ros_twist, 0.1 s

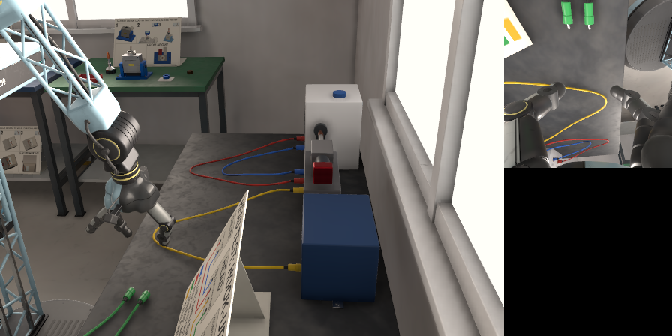R 550 -246 113, 2 23 -97, -97 26 4, 73, tips 0 -49 175, 30 125 157, 0 47 178, -30 125 157. Camera 909 -1201 749, -9 90 -43, 100 9 -4

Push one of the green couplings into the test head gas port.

twist: {linear: {x: -0.073, y: -0.126, z: -0.042}, angular: {x: 0.10, y: -0.03, z: 0.20}}
gripper: {position: 0.073}
thumb: {thumb_x: 0.000, thumb_y: 0.000, thumb_z: 0.000}
index: {index_x: 0.000, index_y: 0.000, index_z: 0.000}
middle: {middle_x: 0.000, middle_y: 0.000, middle_z: 0.000}
ring: {ring_x: 0.000, ring_y: 0.000, ring_z: 0.000}
